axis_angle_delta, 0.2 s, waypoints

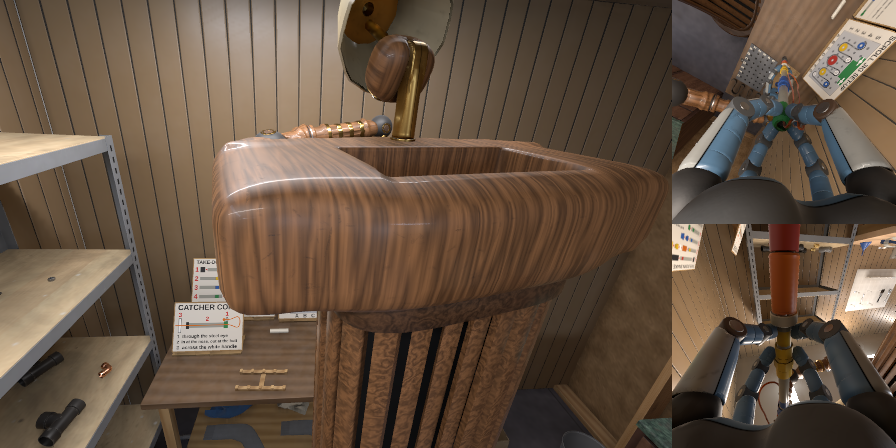R 591 -261 352, -3 100 0, -71 -3 71, 35, tips 0 -25 178, 24 1 178, 1 29 178, -30 -1 178. L 592 -250 734, -1 0 -100, 41 91 0, 21, tips 0 16 178, 19 3 177, -1 -24 179, -21 -2 177. Base. Camera -453 298 1127, 86 -33 -39, -33 -94 5

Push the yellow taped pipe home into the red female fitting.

right position: 0.0 0.0 -0.1; rotation: -0.86 0.47 -0.18 0.1; gripper: 2.0; thumb: 0.1 0.7 -0.3; index: -1.0 -0.7 -0.5; middle: -0.6 -0.9 -0.4; ring: 0.9 0.6 -0.4
left position: 0.0 0.1 -0.6; rotation: 0.74 -0.62 0.26 0.1; gripper: 0.7; thumb: 0.0 -2.1 -1.3; index: -2.9 -0.3 -1.9; middle: 0.1 3.3 -2.1; ring: 2.8 0.2 -1.8
base: 0.0 0.0 0.0
